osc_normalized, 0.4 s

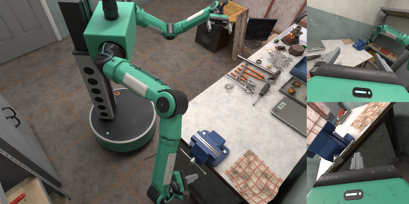R 509 -654 770, 78 51 -38, 30 -82 -48, 0. L 646 111 1032, 2 -100 -7, -100 -2 9, 110. Camera 344 -945 1703, -5 60 -80, 100 8 0

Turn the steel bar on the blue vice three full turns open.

[0.133, 0.144, -0.007, 0.000, 0.000, 0.000, 0.98, -0.001, -0.003, 0.001, 0.000, 0.000, 0.000, -1.00]
